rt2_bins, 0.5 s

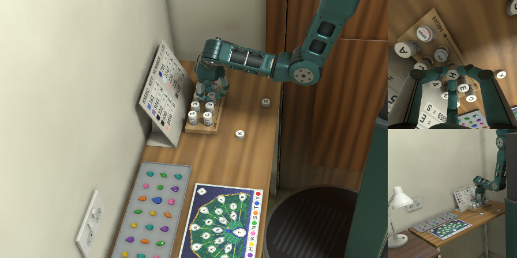R 469 25 67, 0 0 -100, -74 67 0, 22, tips 0 -20 152, 17 10 152, -16 9 151. Base. Camera -205 1067 1258, 40 -55 -74, -86 -51 -9

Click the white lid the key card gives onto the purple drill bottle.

0 128 128 118 128 128 128 246 128 143 117 110 118 110 145 117 111 128 128 128
